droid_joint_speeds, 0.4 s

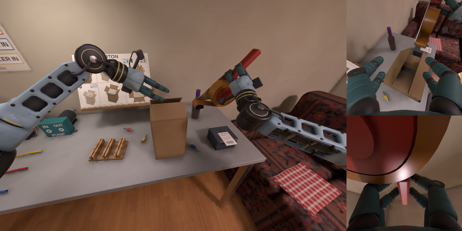R joints 78 79 -70 130 -14 -67 42, 564 -348 410, 90 -29 32, 1 76 64, 15, tips 19 -16 130, 19 15 130, -19 16 130, -19 -16 131. L joints 95 28 -65 82 -80 64 -101, 575 -28 351, 33 -75 -57, -91 -41 0, 84, tips 19 50 131, 19 -50 131, -19 -50 131, -19 50 131. Torso joints 596. Base. Head -10 35. Camera 141 -17 533, 80 -14 -58, -17 -98 0

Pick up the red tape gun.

[-0.05, 0.00, -0.02, 0.00, -0.07, -0.01, 0.05, 1.00, 0.000, 0.000, 0.000, 0.000, 0.000, 0.000, 0.000, 0.000, 0.000, 0.000, 0.000, 0.000, 0.00, 0.00, 0.00, 0.00, 0.00, 0.00, 0.00, 0.25, 0.000, 0.000, 0.000, 0.000, 0.000, 0.000, 0.000, 0.000, 0.000, 0.000, 0.000, 0.000, 0.000, 0.000, 0.000, 0.000, 0.00, 0.00]
